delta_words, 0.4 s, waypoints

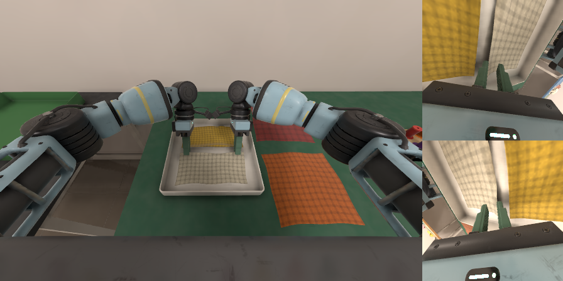R 99 443 303, 0 85 -53, -1 53 85, 19. L -91 444 300, 0 84 -54, 1 -54 -84, 19. Base. Head 0 52. Camera 480, 0 79 62, 100 0 0

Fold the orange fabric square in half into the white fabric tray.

R up 20 away 15 tipaway 1 open 5 L up 20 away 20 tipaway 0 open 5 B500500500 E503500
